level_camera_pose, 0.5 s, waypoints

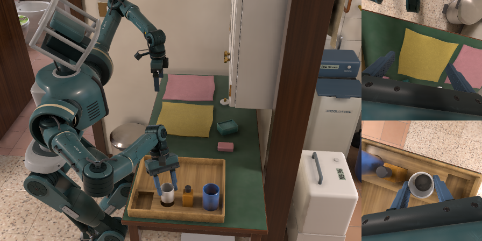R -67 1025 995, 17 90 -39, -91 -1 -41, 49. L -112 887 1517, 0 100 0, 10 0 99, 110. Base. Camera 1116, -1 59 81, 100 2 0
R483756499517590461409499459049 L472722629500600500510500599110 B500500500

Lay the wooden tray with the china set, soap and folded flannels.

R483758499516591461409499459039
